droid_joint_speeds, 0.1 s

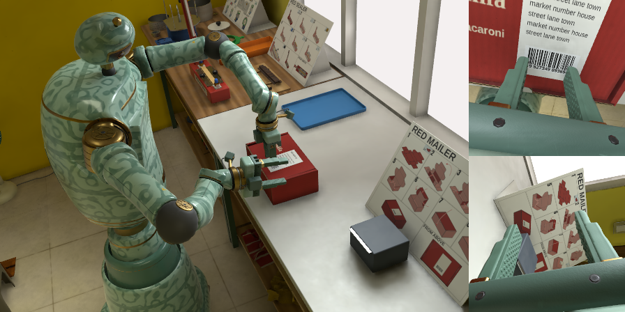R joints 88 59 -115 133 -5 -78 40, 522 -190 990, 96 22 -16, 15 4 99, 60. L joints 105 8 -115 81 124 -79 103, 509 17 891, 0 -1 -100, 21 -98 1, 40. Torso joints 301. Base. Camera 408 -1283 1845, -1 81 -58, 99 -8 -13

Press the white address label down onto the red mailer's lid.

[0.00, -0.01, 0.00, -0.01, 0.01, 0.00, 0.00, 0.46, 0.17, 0.29, 0.17, 0.25, 0.13, -0.28, -0.57, 0.27, 0.000, 0.000, 0.000, 0.00]
